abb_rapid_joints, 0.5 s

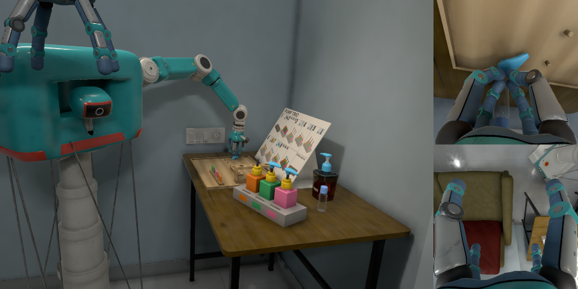R joints 110 63 -83 71 -68 106 123, 512 -320 1216, 0 0 -100, 0 100 0, 126, tips 0 -73 123, 72 0 123, 0 72 123, -72 0 123. L joints 23 98 -80 71 -64 45 -104, 188 754 786, -14 9 -99, 24 -96 -12, 7, tips 0 10 123, 10 0 123, 0 -11 123, -10 0 123. Torso joints 460. Base. Camera 895 -562 1222, -51 82 -26, 84 53 3
T_ROB_R: MoveAbsJ [110.3,63.5,-82.5,71.1,-67.9,105.7,122.9], vmax, fine, tool0;
T_ROB_R: g_MoveTo 126.1;
T_ROB_R: Set_thumb [0.0,-72.6,123.2];
T_ROB_R: Set_index [72.4,0.0,123.3];
T_ROB_R: Set_middle [0.0,72.4,123.3];
T_ROB_R: Set_ring [-72.4,0.0,123.3];
T_ROB_L: MoveAbsJ [23.3,97.9,-79.7,71.2,-64.1,45.4,-103.8], vmax, fine, tool0;
T_ROB_L: g_MoveTo 7.0;
T_ROB_L: Set_thumb [0.0,9.8,122.8];
T_ROB_L: Set_index [10.1,0.0,122.9];
T_ROB_L: Set_middle [0.0,-10.6,123.2];
T_ROB_L: Set_ring [-10.2,0.0,123.0];
Set_torso [459.5];
Set_base [0.0,0.0,0.0];

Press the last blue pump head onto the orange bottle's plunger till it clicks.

T_ROB_R: MoveAbsJ [110.4,63.4,-82.5,71.1,-67.9,105.7,123.0], vmax, fine, tool0;
T_ROB_L: MoveAbsJ [25.5,96.1,-79.1,69.6,-66.3,47.7,-102.0], vmax, fine, tool0;
T_ROB_L: g_MoveTo 9.0;
T_ROB_L: Set_thumb [0.0,12.2,123.8];
T_ROB_L: Set_index [12.1,0.0,123.9];
T_ROB_L: Set_middle [0.0,-11.2,123.4];
T_ROB_L: Set_ring [-10.6,0.0,123.2];
Set_base [-0.2,0.1,0.0];
